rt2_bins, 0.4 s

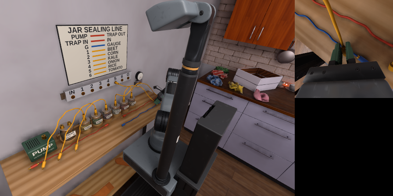R 385 -379 39, 36 50 -79, 66 -73 -17, 14. Base. Camera -214 551 757, 51 -68 -53, -76 -65 10

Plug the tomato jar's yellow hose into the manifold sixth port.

0 115 141 178 114 117 158 255 128 128 128
